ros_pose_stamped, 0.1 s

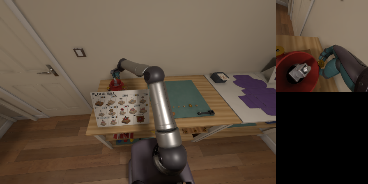R 721 304 156, 0 1 -100, 70 71 1, 27, tips 14 25 124, 24 67 125, 5 68 125, -10 43 56, -22 41 51. Base. Camera 21 149 759, 65 -5 -76, -8 -100 0
pose: {position: {x: 0.7207, y: 0.3036, z: 0.1561}, orientation: {x: -0.379, y: -0.925, z: -0.004, w: 0.003}}
gripper: {position: 0.0274}
thumb: {thumb_x: 0.0141, thumb_y: 0.0251, thumb_z: 0.1237}
index: {index_x: 0.0241, index_y: 0.0668, index_z: 0.1248}
middle: {middle_x: 0.0054, middle_y: 0.0682, middle_z: 0.1251}
ring: {ring_x: -0.0101, ring_y: 0.0430, ring_z: 0.0561}
little: {little_x: -0.0219, little_y: 0.0414, little_z: 0.0512}
base: {forward: 0.0000, left: 0.0000, turn_left: 0.000}

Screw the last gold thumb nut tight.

pose: {position: {x: 0.7206, y: 0.3037, z: 0.1561}, orientation: {x: -0.380, y: -0.925, z: -0.004, w: 0.003}}
gripper: {position: 0.0348}
thumb: {thumb_x: 0.0155, thumb_y: 0.0217, thumb_z: 0.1238}
index: {index_x: 0.0233, index_y: 0.0717, index_z: 0.1249}
middle: {middle_x: 0.0064, middle_y: 0.0702, middle_z: 0.1251}
ring: {ring_x: -0.0101, ring_y: 0.0410, ring_z: 0.0631}
little: {little_x: -0.0209, little_y: 0.0394, little_z: 0.0562}
base: {forward: -0.0001, left: 0.0000, turn_left: 0.000}
